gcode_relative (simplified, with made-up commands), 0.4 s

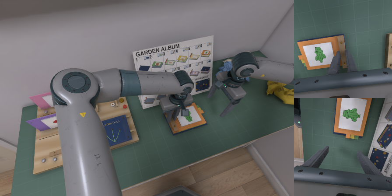R 512 -283 882, 0 0 -100, 100 0 0, 104. L 527 -55 847, -1 0 -100, 0 100 0, 19. Base. Camera 232 176 1522, 54 -19 -82, -32 -95 1

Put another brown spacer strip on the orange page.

T2 G91 G1 X-0.7 Y0.3 Z-8.7 A0.0 B0.0 C0.0 S0.0
